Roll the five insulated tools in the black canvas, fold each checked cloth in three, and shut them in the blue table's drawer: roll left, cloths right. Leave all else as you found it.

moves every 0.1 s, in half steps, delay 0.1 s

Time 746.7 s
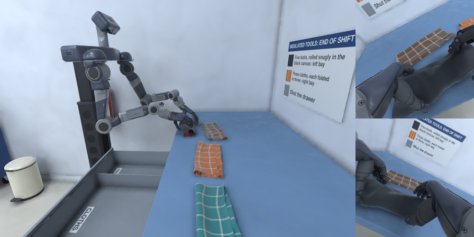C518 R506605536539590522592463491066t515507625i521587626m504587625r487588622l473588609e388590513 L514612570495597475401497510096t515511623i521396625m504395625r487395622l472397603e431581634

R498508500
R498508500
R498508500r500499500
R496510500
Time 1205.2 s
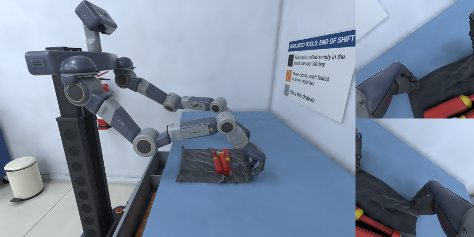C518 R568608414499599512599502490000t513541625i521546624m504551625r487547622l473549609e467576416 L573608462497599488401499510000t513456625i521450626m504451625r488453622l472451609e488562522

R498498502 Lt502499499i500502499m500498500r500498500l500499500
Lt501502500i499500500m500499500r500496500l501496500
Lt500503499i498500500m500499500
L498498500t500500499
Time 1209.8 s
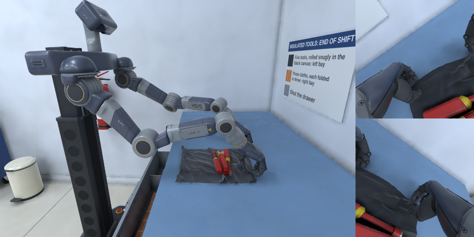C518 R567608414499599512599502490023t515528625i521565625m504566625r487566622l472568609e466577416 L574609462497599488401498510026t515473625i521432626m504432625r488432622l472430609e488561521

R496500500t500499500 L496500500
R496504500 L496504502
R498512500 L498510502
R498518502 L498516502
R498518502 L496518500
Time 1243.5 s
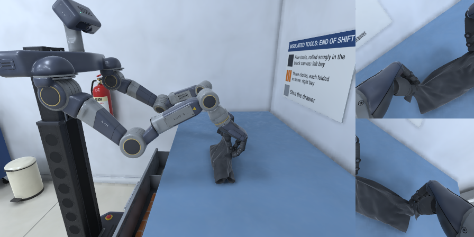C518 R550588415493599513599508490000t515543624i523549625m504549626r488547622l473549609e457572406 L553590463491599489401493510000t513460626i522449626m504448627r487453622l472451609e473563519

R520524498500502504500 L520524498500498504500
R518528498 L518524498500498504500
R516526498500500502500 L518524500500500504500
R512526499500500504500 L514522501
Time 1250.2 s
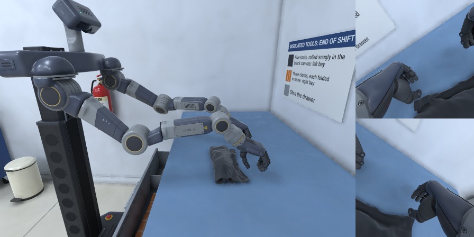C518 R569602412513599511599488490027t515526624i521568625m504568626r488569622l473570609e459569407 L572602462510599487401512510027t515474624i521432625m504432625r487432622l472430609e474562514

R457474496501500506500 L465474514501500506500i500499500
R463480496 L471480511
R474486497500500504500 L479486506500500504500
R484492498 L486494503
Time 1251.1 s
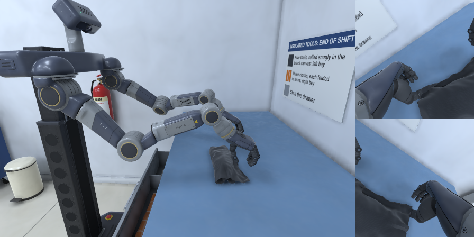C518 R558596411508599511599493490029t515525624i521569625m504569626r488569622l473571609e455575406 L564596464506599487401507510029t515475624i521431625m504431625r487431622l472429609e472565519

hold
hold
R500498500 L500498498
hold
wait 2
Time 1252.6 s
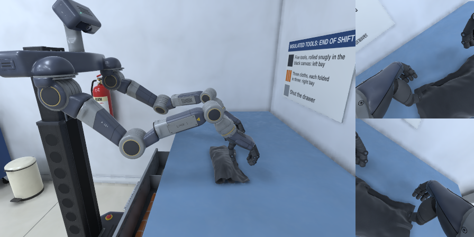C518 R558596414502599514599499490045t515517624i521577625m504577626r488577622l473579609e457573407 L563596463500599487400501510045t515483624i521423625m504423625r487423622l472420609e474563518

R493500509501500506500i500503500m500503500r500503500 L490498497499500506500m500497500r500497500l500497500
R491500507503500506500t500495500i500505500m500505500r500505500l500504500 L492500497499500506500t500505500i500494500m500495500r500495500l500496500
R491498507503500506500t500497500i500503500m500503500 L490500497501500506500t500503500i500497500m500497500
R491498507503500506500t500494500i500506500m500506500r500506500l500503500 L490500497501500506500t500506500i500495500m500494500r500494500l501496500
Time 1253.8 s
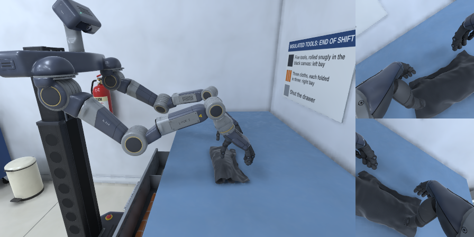C518 R552596418488598518599514490079t515500624i521594626m504594626r487595622l473595607e459570408 L556596461485598485401487510080t515501624i521406626m503406625r488405622l472404607e475562516

R488502503503500506500i500504500r500504500l500503499 L486502501501500506500
R486508503503500506500t500496500i500504499m501504499r500504500l500503499 L486508501501500508500t500504500i500496500m501495500r500496500l500497498
R484518502501500508500t500497500i500503500m501504500r500503500l500502499 L484516500501500508500t500503500i500497500m501496500r500497500l500497498
R484528502501500508500m500503500l500502499 L484526500501500508500
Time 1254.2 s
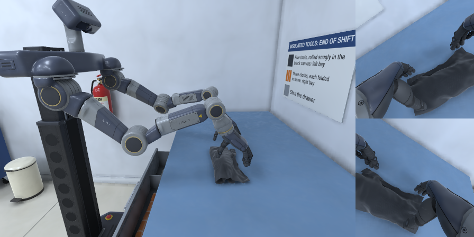C518 R549598419484597519598518490090t515494624i521599625m504599625r487600622l472599605e459570408 L554598461480597485402481510091t515506624i521400626m504400626r488400622l473402606e475562515

R484534502501500508500t500498500i500501500r500502500 L484532502501500508500r500498500
R484530502501500506500t500499500 L484528504501500506500
R484520502500500504500 L486522501e496506504
R484514502 L488514501
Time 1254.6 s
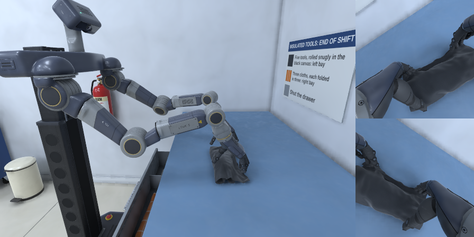C518 R546605419478596520597524490095t515491624i521601625m504602626r487602622l472601604e457572408 L550605461475596485403476510094t515508624i521398626m504398626r488398622l473402606e473564515

R486512501 L488510501
R484510502 L488508503
R482506502 L488506503
R480502502500500498500 L484502502
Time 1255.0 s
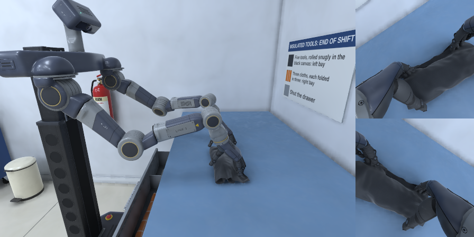C518 R543608419478596520597524490095t515492624i521601625m504602626r487602622l472601604e455575408 L548607462475596485403476510094t515508624i521398626m504398626r488398622l473402606e472566517

R476500502 L478500502
R472500503 L474500503500500498500
R468500503500500498500 L470500503
R466500503 L466500503
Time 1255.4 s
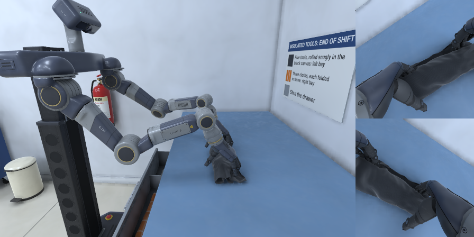C518 R538608420479596520597523490096t515492624i521601625m504603625r487602622l472601604e451579408 L544607462476596485403478510095t515508624i521398626m504398625r488398622l473402606e470569519

R464500504 L466500503500500498500
R462500504500500498500 L464500504m499501500
R462500504 L462500504
R462500504m501498500 L460500504500500498500
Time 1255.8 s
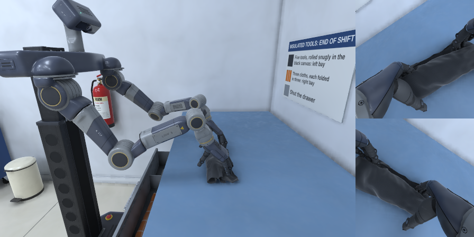C518 R531608420481596519597521490096t515492624i521601625m504603625r487602622l472601604e444585409 L537608463478596485403479509095t515508624i521398626m504398625r488398622l473402606e465574522

R462500504500500500500 L462500504
R462500504500500498500 L462500504
R464500504m500498500 L464500504500500500500m501500500e483514514
R466500503 L466500501500500498500
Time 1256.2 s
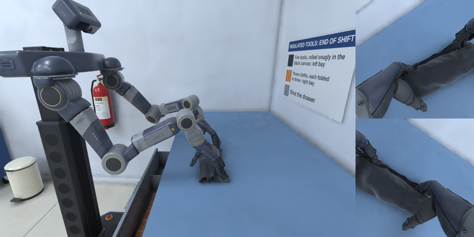C518 R523608421483597519598520490095t515492624i521601625m505602625r487602622l472601604e438589409 L529608464479597485402480509095t515508624i521398626m504398625r488398622l473402606e460579524

R468500505500500498500 L468500503
R472500505 L470498503
R476500502m499499500 L474498503500502498500
R480498502500498500500 L478500502
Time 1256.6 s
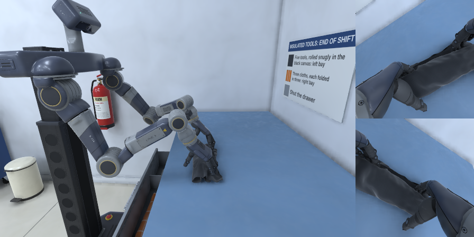C518 R517609422484597519598518490095t515492624i521601625m504602625r487602622l472601604e432593409 L523608464480597485402481509095t515508624i521398625m504398625r488398622l473402606e456583527

R482500502500498498500 L484500500500500498500
L490498501i499500500
R498496500500500498500 L496496500500500498500
R506490499500500496500 L504492500500500496500
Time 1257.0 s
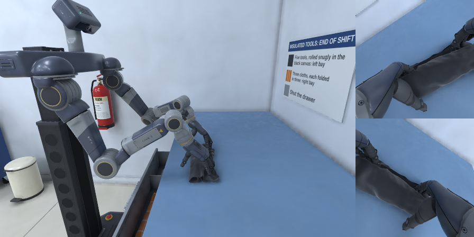C518 R514609422485597519598517490095t515492624i521601625m503602625r487602622l472601604e430594409 L520608464481597485402483510095t515508624i521398625m504398625r488398622l473402606e453585527

R514484499499500494500 L510486499499500494500
R510474497499500492500m501501500 L506476499499500492500
R502466498499500490500 L500470500499500490500
R498460500499500492500m500501500 L494462501499500492500
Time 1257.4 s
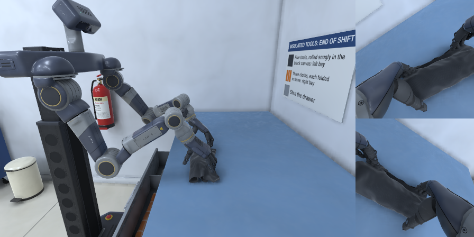C518 R517604422490598518599512490095t515492624i521601625m504601625r487602622l472601604e431593409 L522604464486598484401488510095t515508624i521398625m504398625r488398622l473402606e454584527

R496460500499500494500 L492460501499500494500
R496466500499500494500 L494466501499500494500
R496476500500500496500 L494474501500500496500
R498486500 L496486500
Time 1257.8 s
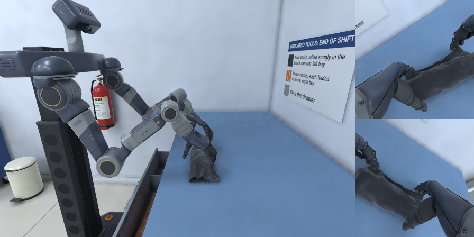C518 R517597422494598518599507490095t515492624i521601625m504602625r487602622l472601604e432593409 L521597464491598484401493510095t515508624i521398625m504398625r488398622l473402606e455584528

R498494500
hold
L498498500
B499500500
B493499500
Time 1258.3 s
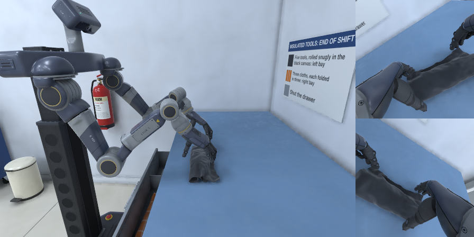C518 R517596422495598518599507490095t515492624i521601625m504602625r487602622l472601604e433592409 L521596464491598484401493510095t515508624i521398625m504398625r488398622l473402606e455583528

B482498500
B470497500
L490494499500500498500 B459497500
B449496501
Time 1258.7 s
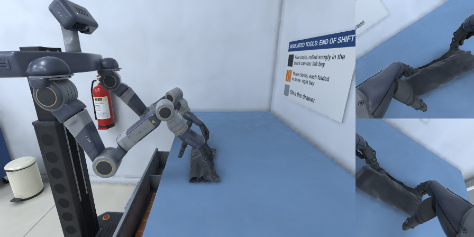C518 R510596422494598518599508490095t515492624i521601625m504602625r487602622l472601604e426592409 L514596464491598484401492510095t515508624i521398625m504398625r488398622l473402606e448583528

B442495501
B439494500
B438495500
L500500500 B439495501
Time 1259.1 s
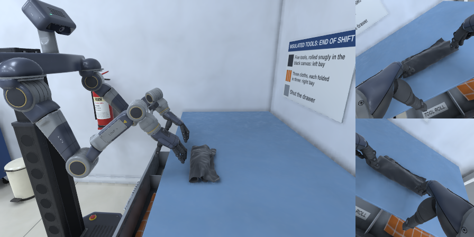C518 R484596423495598518599507490095t515492624i521601625m504602625r487602622l472601604e401592410 L489596465492598483401493510095t515508624i521398625m504398625r488398622l473402606e423583528

B443495501
B450495500
B459496500
B470498500
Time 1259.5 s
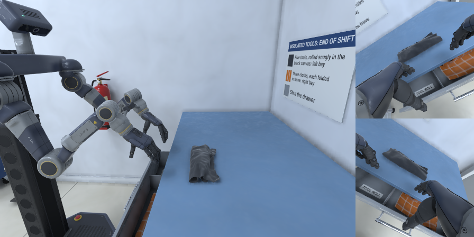C518 R459595423495598518599507491095t515492624i521601625m504602625r487602622l472601604e376592410 L463595466492598483401493510095t515508624i521398625m504398625r488398622l473402606e398583529

B482499500
hold
hold
hold
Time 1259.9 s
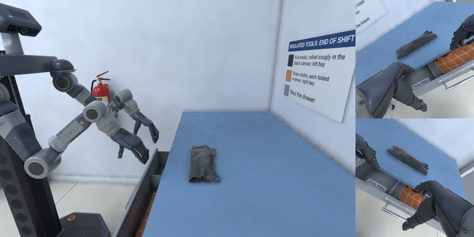C518 R450595423495598518599507490095t515492624i521601625m504602625r487602622l472601604e367592410 L454595466492598483401493510095t515508624i521398625m504398625r488398622l473402606e389583529

hold
hold
hold
hold
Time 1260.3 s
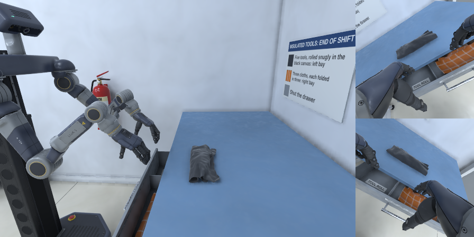C518 R451596423495598518599507491095t515492624i521601625m504602625r487602622l472601604e367592410 L455596466492598483401493510095t515508624i521398625m504398625r488398622l473402606e389583529

hold
hold
hold
L498500500t500499500i500499500r500501500
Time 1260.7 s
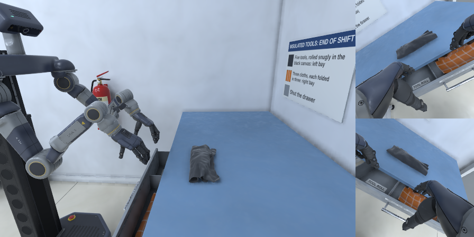C518 R451596423495598518599507491095t515492624i521601625m504602625r487602622l472601604e367592410 L455596466491598483401493510095t515508624i521398625m504398625r488398622l473402606e389583529

R498498498 L498504500t500494501i500501500m500501500r500503500l499498499
R498500496 L500510502502500498500t500498500m500503500r500502500
R497500494 L500512502504500496500t500497500i501501500m500505500r500504500l499500500
R497498494 L500514502504500496500i501499499
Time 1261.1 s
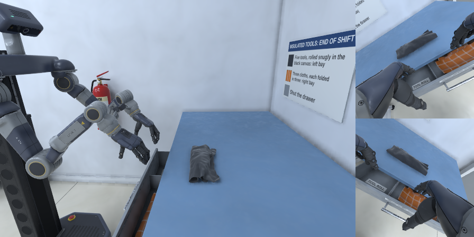C518 R451596423495598518599507491095t515492624i521601625m504602625r487602622l472601604e367592410 L455597466492598484401494510088t515504625i520402627m504399625r488400622l473402606e388584529

R497498492 L502518502502500496500t500496500i500502499m500505500r500504500l500502501
R497498492 L502520502502500496500i500494498m500501500l500499500
R497498492 L502518502504500496500t500492501i500496499m500502500r500502500l500499500
R497498492 L502518502504500496500t500497500i500496498m500505500r500504500l500502501
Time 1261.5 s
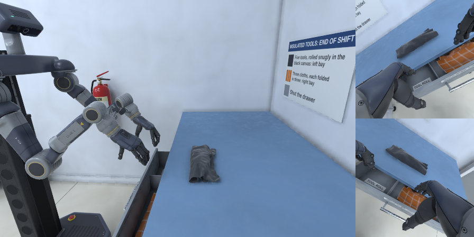C518 R451596421495598518599507491095t515492624i521601625m504602625r487602622l472601604e367592410 L456601466495599486401497509080t515500625i521407628m504404625r488404622l473405607e386586529

R497500492 L502518502503500494500t500498499i500503498l500504502
R497500492 L502518504504500496500t500500499m500505500r500504500
R497498492 L502518504504500496500t500497500i500504498m499505500r500504500l500504501
R497498492 L502520502504500496500t500495500i500506499m499505500r500504500l500504501
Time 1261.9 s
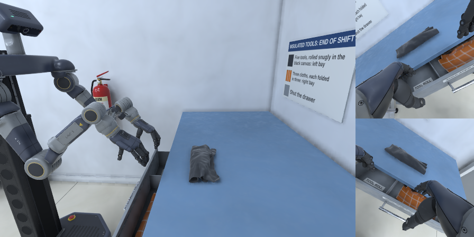C518 R450596420495598518599507491095t515492624i521601625m504602625r487602622l472601604e367593409 L457605467499599489400500509073t515496624i521409626m505410625r488408622l473408608e384587529

R497498494 L502520502504500496500t500494500i500499500m500501500r500504500
R497498494 L502518504502500496500t500499500i500502500m500503500l500504500
R497500492 L502518504501500494500t500496500i500505500m500505500r500504500l500505500
R497500492 L502518502503500494500t500496500i500510500r500504500l500504500
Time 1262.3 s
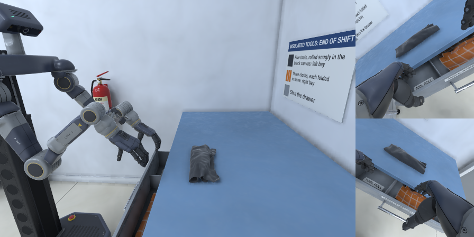C518 R450596418495598518599507491095t515492624i521601625m504602625r487602622l472601604e367592409 L458610468502600491400502510064t515491624i521410626m504414625r488413622l473413609e381589529

R497498492 L502518502504500496500i500505500m500505500r500505500l500504500
R497498492 L500516502504500498500t500496500i500505500m500504500r500505500
R497498494 L500514502502500496500t500496500i500504500m500504500r500505500l500503500
R498500496 L500510500t500499500i500501500m500501500
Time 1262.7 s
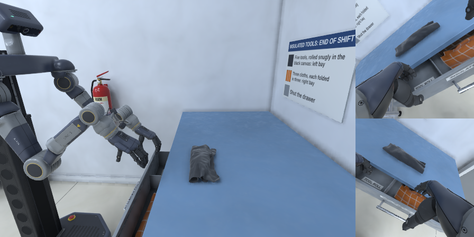C518 R450596416495598518599507491095t515492624i521601625m504602625r487602622l472601604e367593408 L459614468505600494401505510053t515487624i521419626m504420625r488419622l473419609e379590529

L500506502502500498500t500493499i500504499m500503499
Lt500498500i501501500m500501500
R498498500 Lt500495500i500503500m500502500
Lt500502500i500499500m500499500
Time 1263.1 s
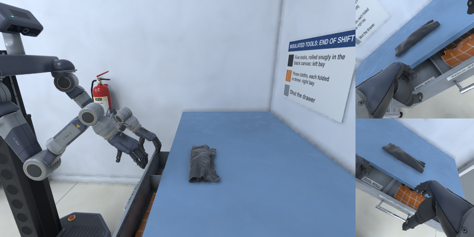C518 R450596416495598518599507491095t515492624i521601625m504602625r487602622l472601604e367593408 L460616469507600494401507510044t515482624i521423625m504423625r488422622l473420609e378591529

Lt500502500
Lt500502500i500499500m500500501r500501500
L498504500m500501500
L498512500t500498500i500502500m500503500r500502500l500502500
L498520500t500495500m500501500
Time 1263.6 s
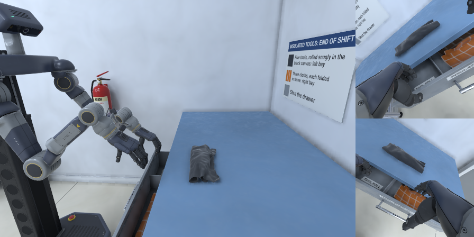C518 R450596416495598518599507491095t515492624i521601625m504602625r487602622l472601604e367593408 L460616468507600494401507510045t515483624i521423625m504423626r488423622l473420609e378591529

L498524500t500497500i500503500m500503500r500503500l500503500
L498528500t500497500m500501500e494502505
L498530500t501492498i500505499m500503499r500503500l500503500
L498528500t500498500i500501500m500501500
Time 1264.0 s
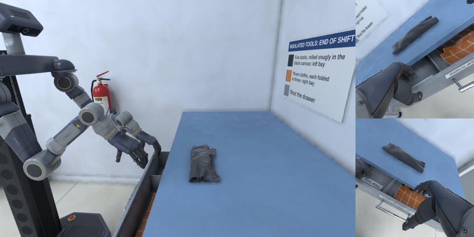C518 R450596416495598518599507491095t515492624i521601625m504602625r487602622l472601604e367593408 L459622468506600494401507510039t515479624i521426625m504426625r488426622l473424609e376592529

L496526500t500494499i500503500m500503500
L498520500t500502501i500499501m500500501
L498514500t500496500i500502500m500501500r500501500
L498508500t500504501i501500500
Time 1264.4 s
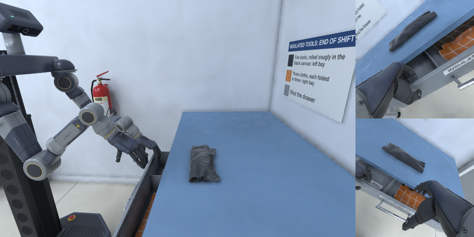C518 R450596416495598518599507491095t515492624i521601625m504602625r487602622l472601604e367593408 L459627468506600494401507510031t515474624i521429625m504428625r488427622l473425609e374593529

L498504500
hold
hold
Li499500500
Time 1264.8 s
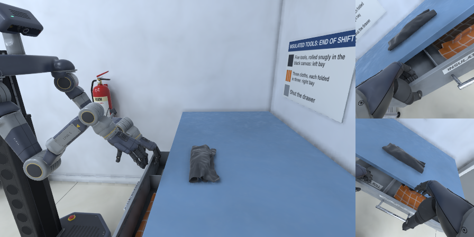C518 R450596416495598518599507491095t515492624i521601625m504602625r487602622l472601604e367593408 L459629468506600494401507510034t515478625i521429625m504428625r488428622l473425609e374593528

hold
Lt500495500i500503500m500504500r500505500l500504500
Li500504500m500505500r500506500l500505500
Lt500495500i500504500m500505500r500506500l500505500
Lt500495500i500504500m500505500r500506500l500505500
Lt500496500i500504500m500505500r500506500l500505500
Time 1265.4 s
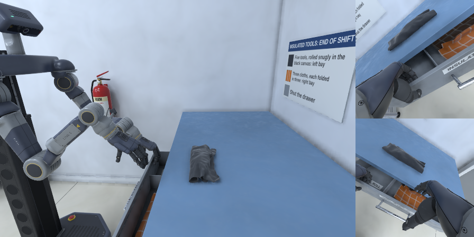C518 R450596416495598518599507491095t515492624i521601625m504602625r487602622l472601604e367593408 L459629468506600494401507510024t515472625i521433625m504434625r488435622l473431609e374593528

Lt500496500i500504500m500505500r500501499l500505500
L498500500t499495500i500504500m500500499l500505500
Lt499495500i500505500m500499500l500505500
Lt500495500i500499500m500499500l500505500
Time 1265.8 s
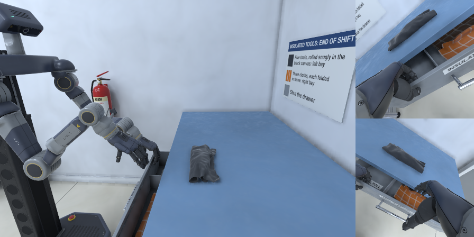C518 R450596416495598518599507491095t515492624i521601625m504602625r487602622l472601604e367593408 L460629468507600494401507510015t515467625i521437626m504436625r488436621l473438609e374593528

Lt500499500i500501500r500499500
Lt501493497i500506498m500502499r500501500l500501500
Lt501486495i499511497m500504499
Lt502481493i499513496m500506498
Lr500502499l500502499
hold
Lt502482493
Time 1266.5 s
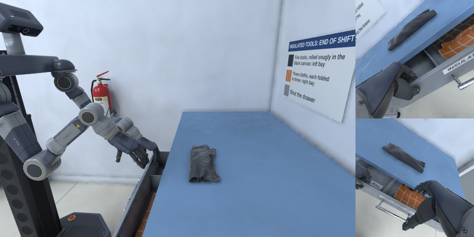C518 R450596416495598518599507491095t515492624i521601625m504602625r487602622l472601604e367593408 L460629468506600494401507510011t515464624i521438626m504437625r488436621l472440609e374593528

Ll501501500
hold
B499500500
B498500500
B496500500
R496498500 B494500500
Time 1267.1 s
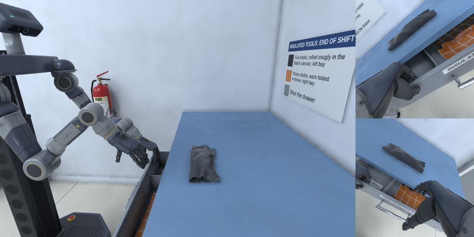C518 R450596416495598518599507491095t515492624i521601625m504602625r487602622l472601604e366593408 L459629468506600494401507510011t515463624i521438626m504437625r488436621l473440609e373593529

B493500500
B492500500
B491500500
B491500500
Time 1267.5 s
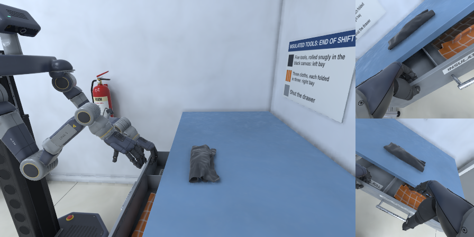C518 R446596416495598518599507491095t515492624i521601625m504602625r487602622l472601604e363593409 L456629469507600494401507510011t515463624i521438626m504437625r488436621l473440609e370593529

B490500500
B490500500
B490500500
B491500500
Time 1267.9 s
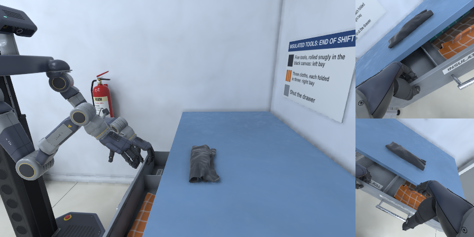C518 R442596417495598518599507491095t515492624i521601625m504602625r487602622l472601604e359593409 L452629469507600494401507510011t515463624i521438626m504437625r488436621l473440609e366593529

B491500500
B492500501
B493500501
B495500500
